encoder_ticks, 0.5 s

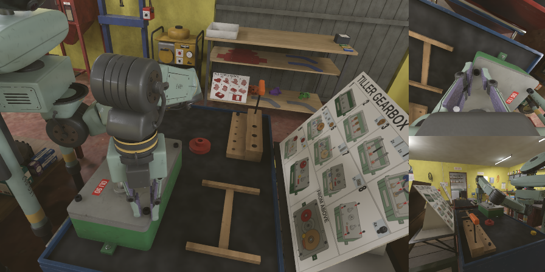R joints 0 110 62 98 65 113 155, 490 -350 103, 0 0 -100, -99 -13 0, 18. Torso joints 600. Base. Camera 558 -651 480, 9 81 -58, 100 -7 6
2048,3297,2757,3160,2785,3335,3810,18,600,0,0,2048

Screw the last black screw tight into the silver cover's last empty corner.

2013,3330,2726,3130,2754,3360,3774,18,600,0,0,2048
